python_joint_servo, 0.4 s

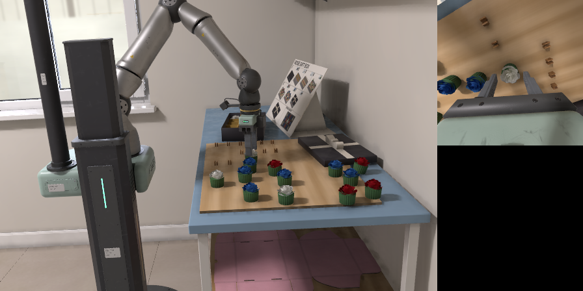R joints 49 37 -52 119 42 45 -20, 31 -437 55, 0 0 -100, 95 -31 0, 57. Torso joints 474. Camera -1297 -344 475, 96 1 -29, -1 -100 -6
arm.servo_j([0.853, 0.644, -0.914, 2.080, 0.739, 0.780, -0.343])
arm.gripper.move(0.057)
torso.move(0.474)

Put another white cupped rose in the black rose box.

arm.servo_j([0.853, 0.643, -0.914, 2.081, 0.739, 0.779, -0.344])
arm.gripper.move(0.040)
